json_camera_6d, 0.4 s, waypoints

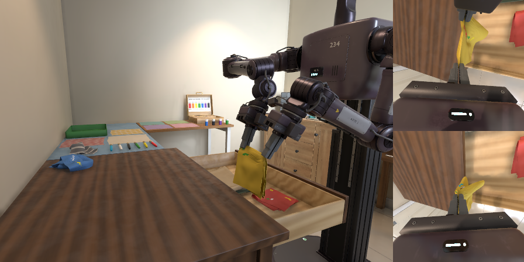R 166 49 752, -35 93 -10, 83 36 43, 2. L 210 68 650, -46 87 19, 82 34 46, 3. Base. Camera 451, 0 -99 -17
{"right": {"position": [0.166, 0.049, 0.752], "rotation": [-0.434, -0.061, 0.899, 0.832, 0.356, 0.426], "gripper": 0.002}, "left": {"position": [0.210, 0.068, 0.650], "rotation": [-0.333, -0.368, 0.868, 0.823, 0.335, 0.458], "gripper": 0.003}, "base": [0.000, 0.000, 0.000]}

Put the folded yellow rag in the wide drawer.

{"right": {"position": [0.156, 0.185, 0.774], "rotation": [-0.442, -0.074, 0.894, 0.730, 0.550, 0.406], "gripper": 0.001}, "left": {"position": [0.201, 0.204, 0.670], "rotation": [-0.323, -0.246, 0.914, 0.732, 0.547, 0.406], "gripper": 0.000}, "base": [0.000, 0.000, 0.000]}
